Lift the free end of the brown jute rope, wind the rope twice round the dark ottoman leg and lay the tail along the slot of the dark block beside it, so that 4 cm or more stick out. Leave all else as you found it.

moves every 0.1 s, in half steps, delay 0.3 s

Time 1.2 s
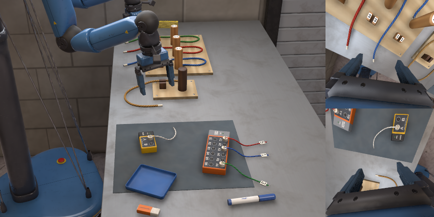C532 R490700590513599494408510461094e414669626 L470706701508600497540494409094e391665726

hold
B500499500
B499495499
B498489498
B497483497
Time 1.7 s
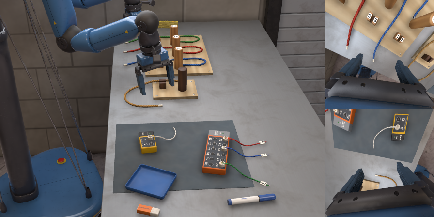C532 R490700590513599494408510461094e415669626 L470706701508600497540494409094e391665725

B497479495
B496474494
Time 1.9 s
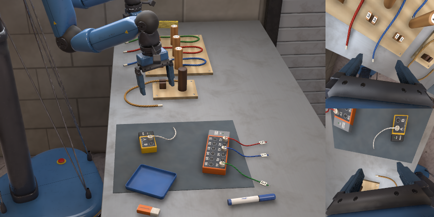C532 R490700588513599494408510462094e415669623 L470706699508600497540494408094e391665723

B495470494
B494465493
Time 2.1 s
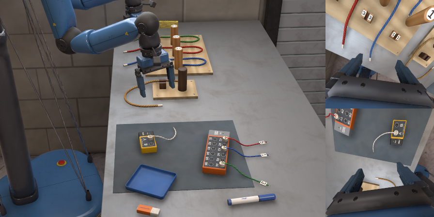C532 R490700582513599494408510462094e415669618 L471706694508600497539494408094e392665718

B493462492
B493459492
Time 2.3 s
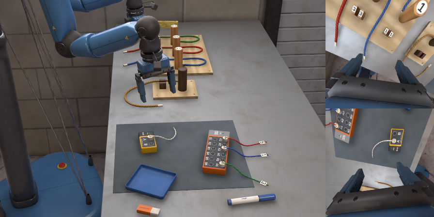C532 R491700574513599494408510463094e416669611 L473706686507600497538494408094e394665711

B493456491
B492453490
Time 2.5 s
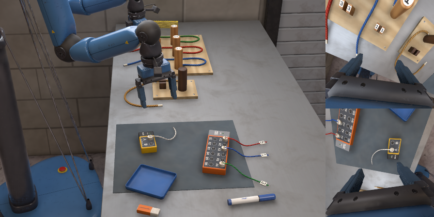C532 R491700564513599494407510464094e417669602 L474706676507600497537494407094e396665703

B492452490
B492451490
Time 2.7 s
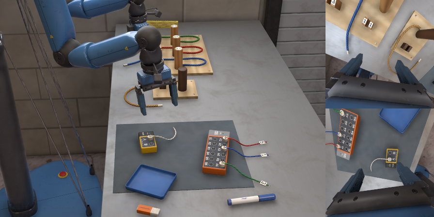C532 R492700550513599494406510466094e418669592 L477706662507600497535494407094e398665692

B491451490
B491451490
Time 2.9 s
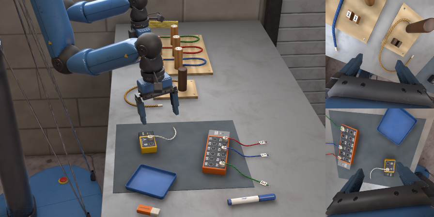C532 R492700540512599494406510467094e419669580 L478706652507600497534494406094e401665681

B492451490
B492452490
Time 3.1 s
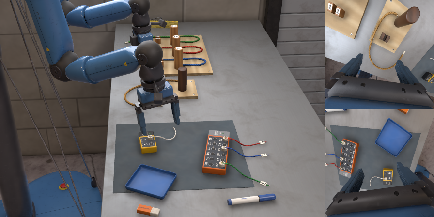C532 R492700527512599493406510469094e419669568 L480706639507600496533494406094e403665669

B492454490
B493457491
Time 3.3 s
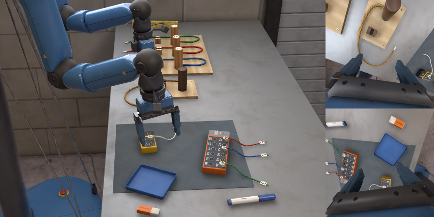C532 R491700514512599493405510470094e419669556 L481706626507600496531494405094e405665658

B493459491
B494462492
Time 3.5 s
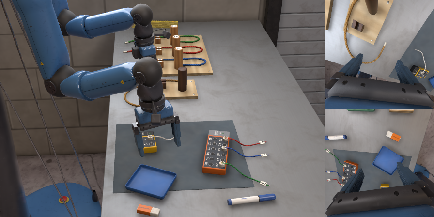C532 R491700498512599493405510472094e420669545 L483706611507600496530494405094e407665647

B494466493
B495471494
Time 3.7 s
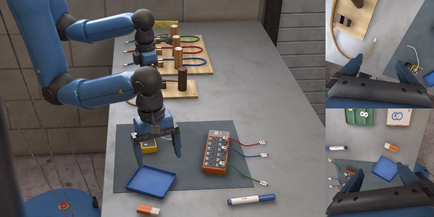C532 R490700490512599493404510473094e420669535 L484706603507600496529494404094e408665637

B496475495
B497480496
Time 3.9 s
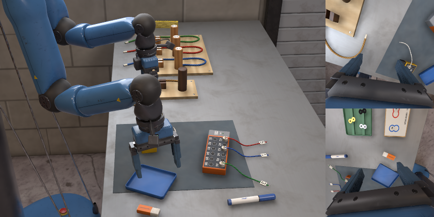C532 R490700481512599493404510474094e420669526 L484706594507600496528494404094e409665628

B497485497
B498490498
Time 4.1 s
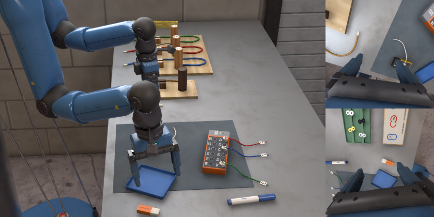C532 R489700474512599493404510475094e419669520 L485706587507600496527494404094e410665622

B500495499
hold
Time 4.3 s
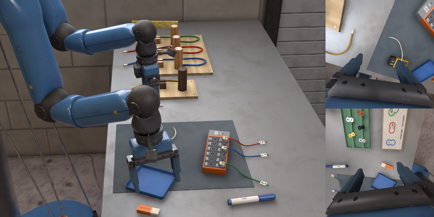C532 R489700469512599493404510475094e419669516 L485706582507600496526494404094e410665619

hold
hold
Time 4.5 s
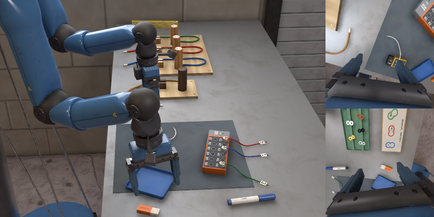C532 R489700468512599493404510475094e419669515 L485706581507600496526494404094e410665617

hold
hold
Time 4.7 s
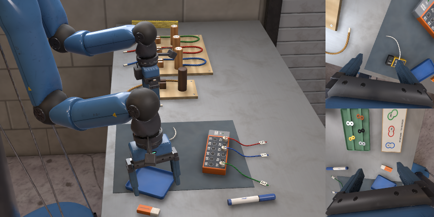C532 R489700469512599493404510475094e419669515 L485706582507600496526494404094e410665617

L512500537504508464481
L523500577508516428460
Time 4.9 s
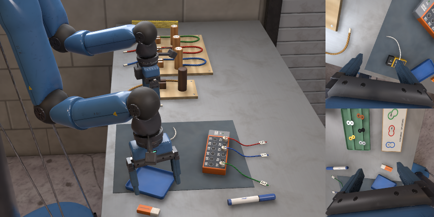C532 R489700469512599492404510475094e419669515 L485706582507600496526494404094e410665617

L520502597510518429500
L517508600510518443460
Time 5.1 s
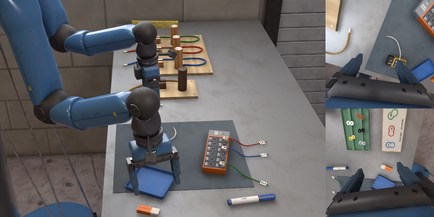C532 R489701468512599493404510475094e419669515 L487706585518598497523493403094e406667620

L514526594511516459460
L512544583513514474463
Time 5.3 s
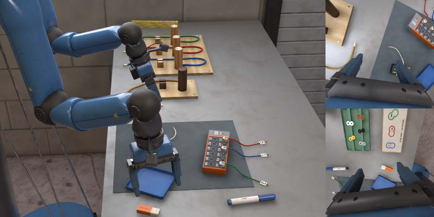C532 R489700469512599493404510475094e419669515 L489706598548588498512491401084e392670627

L511566563513512486500
L507578544510510492500
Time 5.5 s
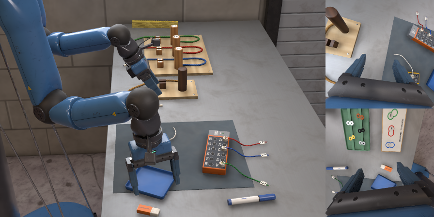C532 R488700469512599492404510475094e419669515 L490709606557582498506493400062e382671631

L500556524507506497500
L498524510
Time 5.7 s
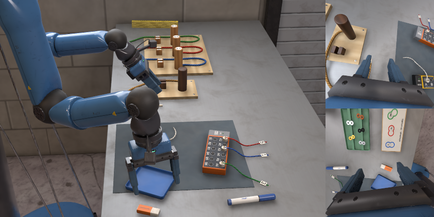C532 R489700469512599493404510475094e419669515 L492715613561579499501497400040e378671632

L499506504
hold
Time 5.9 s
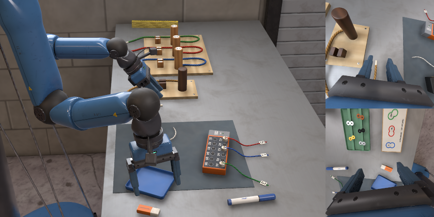C532 R489700468512599493404510475094e419669515 L492722615562578499499500400040e377671632

L500502500
hold
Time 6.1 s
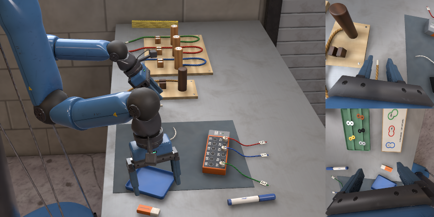C532 R489700469512599493404510475094e419669515 L492723616562578499499500400040e377671632

L500504500
L498524502
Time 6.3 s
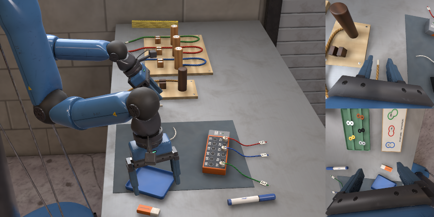C532 R489700469512599493404510475094e419669515 L492723616562578499499500400040e377671632

L497544504500498498500
L497540504
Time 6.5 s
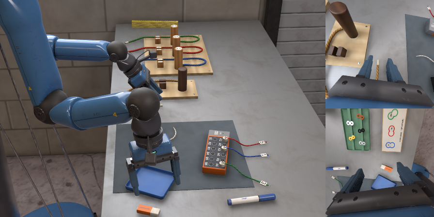C532 R489700469512599493404510475094e419669515 L492724616562578499499500400040e377671632

L498526502
L500512500
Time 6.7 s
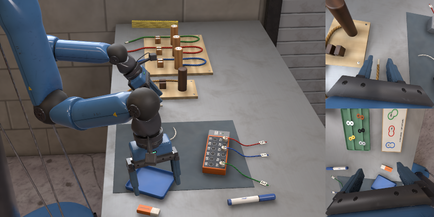C532 R489700469512599493404510475094e419669515 L492729616563578500499500400040e377671632

L500504500
hold
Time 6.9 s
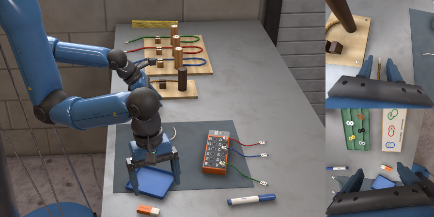C532 R489700469512599493404510475094e419669515 L491732616563578500500500400040e377671632

L500504500500500502460
hold
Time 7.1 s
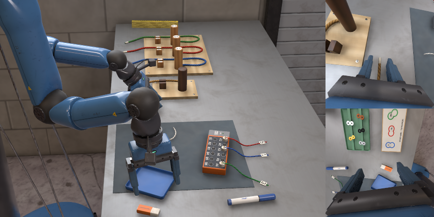C532 R489700469512599493404510475094e419669515 L491732616563577500500500400040e378671632

hold
hold
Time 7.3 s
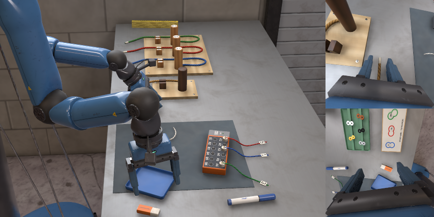C532 R489700469512599493404510475094e419669515 L491732616563578500500500400040e378671632

hold
L500504500500500500500
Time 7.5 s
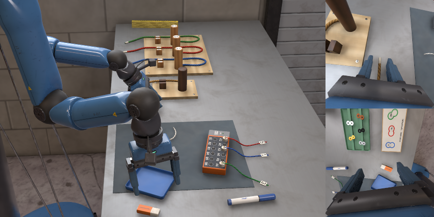C532 R489700469512599493404510475094e419669515 L491732616563578500500500400040e378671632

hold
hold
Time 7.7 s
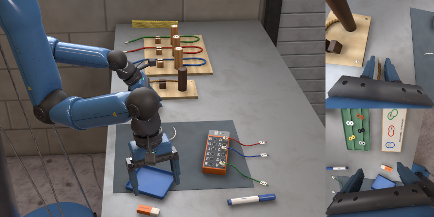C532 R489700469512599493404510475094e419669515 L491732616563578500499500400015e378671632

hold
hold
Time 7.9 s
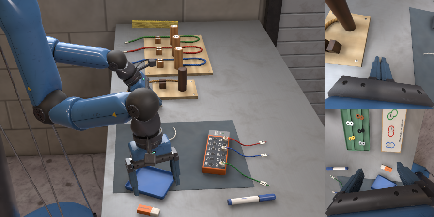C532 R489700468512599493404510475094e419669515 L491732616563578499499500400006e377671632

L502468502498498500500
L502428502496494501500
L501402496492494501500
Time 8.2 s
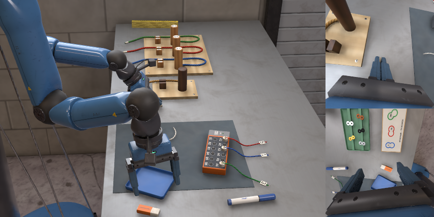C532 R489700468512599493404510475094e419669515 L491732616563578499499500400006e377671632

L499394492490496500500
L500392490490498500500
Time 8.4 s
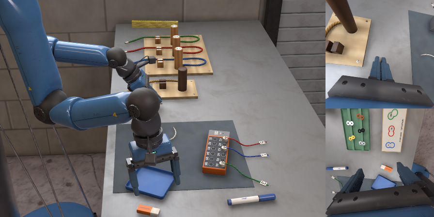C532 R489700469512599493404510475094e419669515 L491724616563578499502498400006e376671632

L500392486492498501500
L503392482494500501500
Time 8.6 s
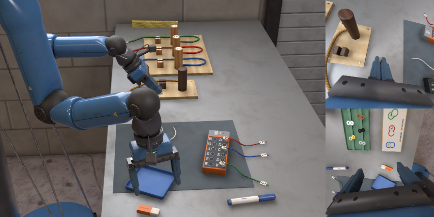C532 R489700469512599493404510475094e419669515 L491709615563578497503493400006e376671632

L506392479494504501500
L507396473496506501500
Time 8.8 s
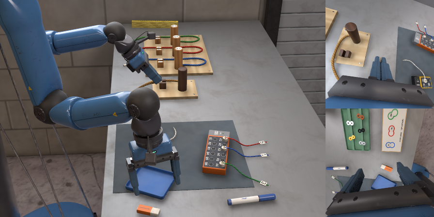C532 R489700469512599493404510475094e419669515 L491700614563578495504491401006e378671632

L510398467498506502500
L519400459498506500500
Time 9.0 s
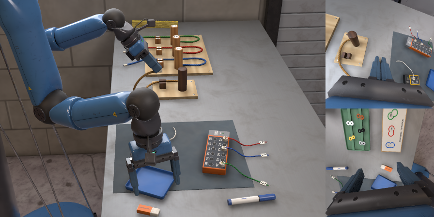C532 R489700469512599493404510475094e419669515 L492688612563578493503488401006e382671631

L535410453498506498500
L563448454496504497500
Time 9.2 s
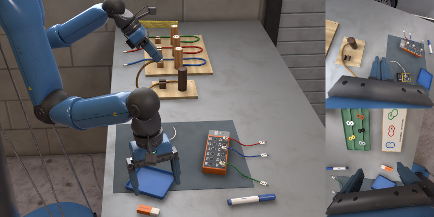C532 R489700469512599493404510475094e419669515 L493677608562578491501488401006e388671630

L586488458494498499500
L600514473490488498500
